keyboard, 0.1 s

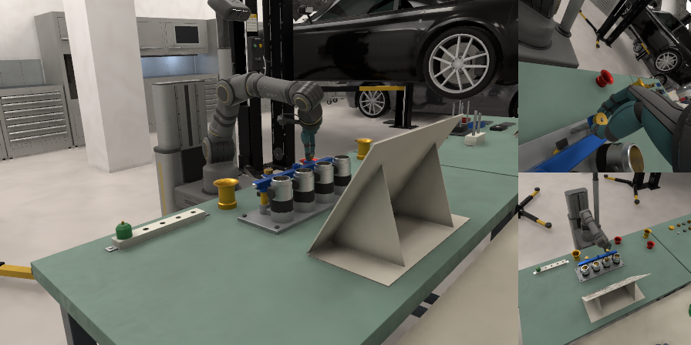R 138 296 1194, 0 100 0, 22 0 98, 19, tips 13 23 104, 18 54 105, 3 54 105. Base. Camera 419, -1 28 96, 100 4 0

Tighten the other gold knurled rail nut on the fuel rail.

> x16 thumb -1 -3 1 index 0 2 0
